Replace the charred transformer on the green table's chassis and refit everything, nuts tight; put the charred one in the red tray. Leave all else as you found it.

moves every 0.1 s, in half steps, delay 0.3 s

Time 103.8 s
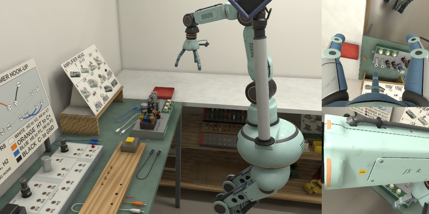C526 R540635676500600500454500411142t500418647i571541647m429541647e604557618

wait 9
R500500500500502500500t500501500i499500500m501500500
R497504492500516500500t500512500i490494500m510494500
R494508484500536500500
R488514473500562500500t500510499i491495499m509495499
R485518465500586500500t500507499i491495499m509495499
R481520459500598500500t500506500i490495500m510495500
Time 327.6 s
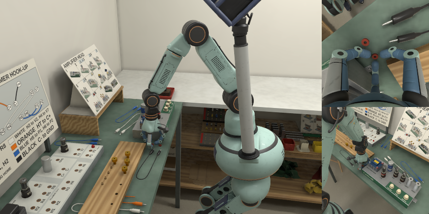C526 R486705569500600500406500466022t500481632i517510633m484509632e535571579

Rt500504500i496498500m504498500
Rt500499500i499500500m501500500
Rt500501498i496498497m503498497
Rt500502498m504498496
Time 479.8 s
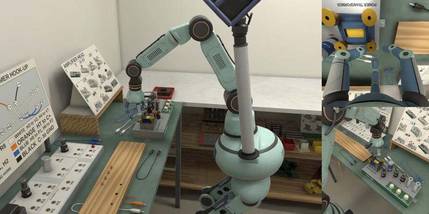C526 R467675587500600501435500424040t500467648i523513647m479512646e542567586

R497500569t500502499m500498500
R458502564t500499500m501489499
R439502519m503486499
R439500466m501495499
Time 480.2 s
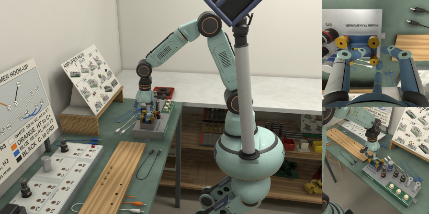C526 R478675589499600500435499424039t500476646i521512647m480529647e551563586

R470500436m499498500
R514502434i485506498
R559500467i496501499
R579502496t500512497
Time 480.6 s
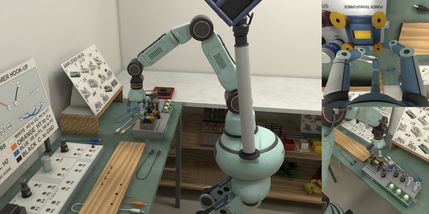C526 R467675590500600500434500424037t500475646i528510648m479512646e542567587

R546500540t500509498i501500500
R500500572t500502499
R458500560t500499500m500488499
R437500529m493478501
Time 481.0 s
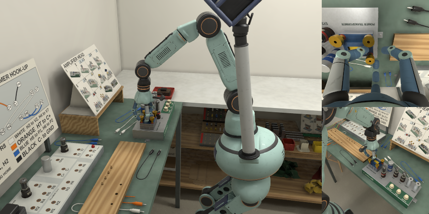C526 R478675586499600500435499424037t500475646i521513646m477519648e549563585

R467500485m499492500
R505502460i488502499m499499500
R514502469i486504498m500501500
Ri494502499
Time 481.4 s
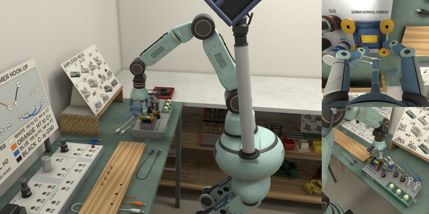C526 R471675593500600499435500424040t500475646i534507647m479512647e544566587

Ri498502500
Ri501501500
R500500500500496500500t500504500i497498500m504497500
R500500500500476500500
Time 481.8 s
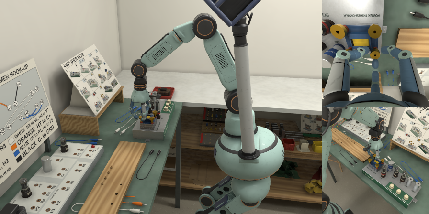C526 R473675589500600500434500425033t500475646i521512646m479512647e546565586

R500500500500452500500t500504500m504497500
R500500500500442500500t500504500i496498500m505498500
R500502500500444500500t500504500i497498500m505498500
R502502501500466500500t500504500i496498500m505498500
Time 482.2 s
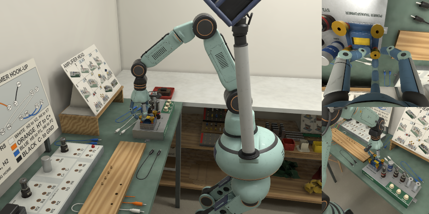C526 R473675589500600500444500417027t500478646i518511646m482510647e546565586

R500500500500498500500t500501500i499499500m502499499
R500500500500542500500t500505498i493495497m508496496
R500502500501578498500t500509496i488491493m514492492
R500500500501594498500t500511494i485491491m515490491
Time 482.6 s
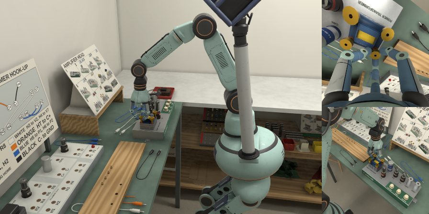C526 R473676589500600499473499404021t500481647i516511647m485509648e546565586

R500500500500598500500t500509495i487495493m511489492
R502500501500598500500t500511495i484497493m509486493
R503498499500590500500t500513494i481499492m509483492
R500498500500558500500t500511495i483501493m507483493
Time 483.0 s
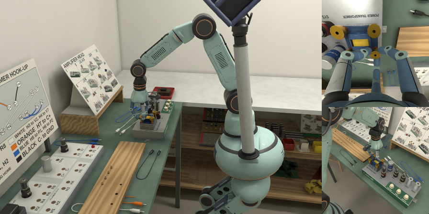C526 R472676590500600500425500434019t500482646i517505646m490512646e545565586

R499500502499520502500t500511495i483502493m509481491
Ri482503493m509480491
Rm509480490
Rt500509496i487499494m510488493
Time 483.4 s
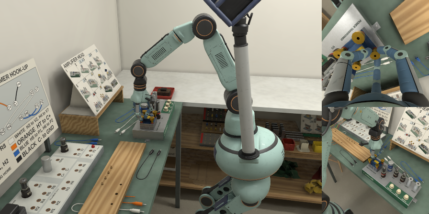C526 R473676589500600500402500481018t500482646i516503645m488512646e546565586

Rt500503499i495501499m503496498
Rt500499500i501501500m500502500
Rt500497500i502502500m498502500
Rt500495500i504503500m496503500
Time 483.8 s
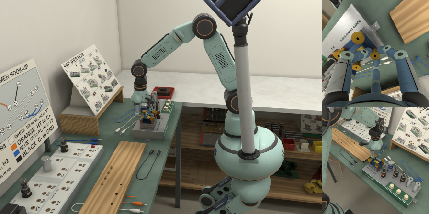C526 R473676589500600500402500481019t500482646i517503646m487512646e546565586

R500500500t500482500i514512500m483508500
Rt500483500i516514500m482507500
Rt500488500i511511500m486504500
hold
Ri501502501
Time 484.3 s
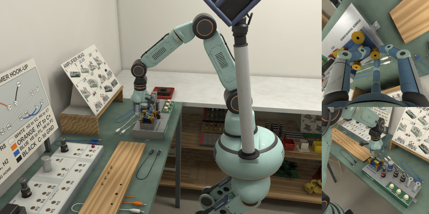C526 R473676590499600500402499481042t500469646i526511646m478517647e546565586

hold
hold
R500496500i499500500
R500480500
R500462500
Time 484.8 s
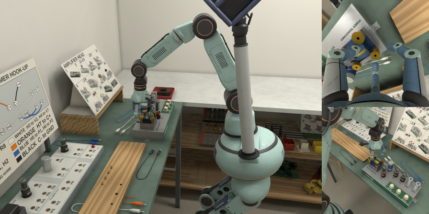C526 R473676590499600500402499481060t500462646i534519647m468519647e546565586

R508436497
R520416496
R544412489
R567424482
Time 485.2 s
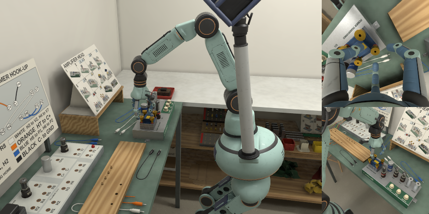C526 R473670590500600500402500481060t500462646i533519647m468519647e548564586

R580438479
R582448480
R565464483
R544476489
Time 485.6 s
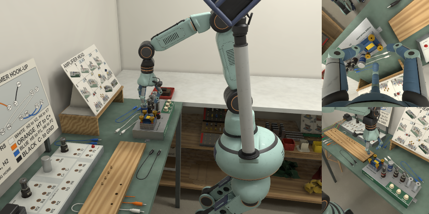C526 R484652587499600500402499481060t500462646i533519647m468519647e563558585

R520490496
R505498498
hold
hold
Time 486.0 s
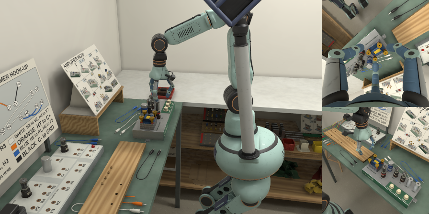C526 R496644584499600500402499481060t500462646i533519647m468519647e579555585

hold
hold
hold
hold
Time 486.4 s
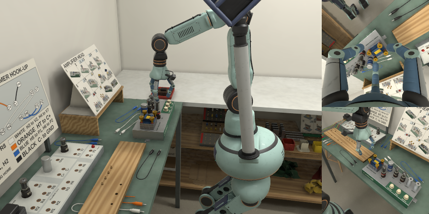C526 R496644583499600500402499481060t500462646i533519647m468519647e580555585

hold
hold
hold
hold
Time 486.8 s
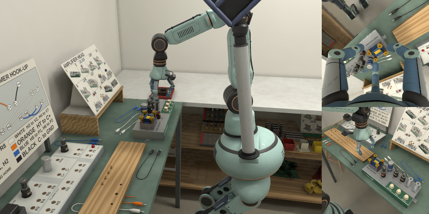C526 R496645583499600500402499481060t500462646i533519647m468519647e580555585

hold
hold
hold
hold
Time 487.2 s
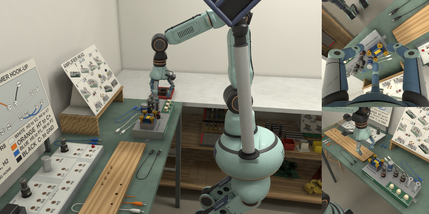C526 R496645583499600500402499481060t500462646i533519647m468519647e580555585

done
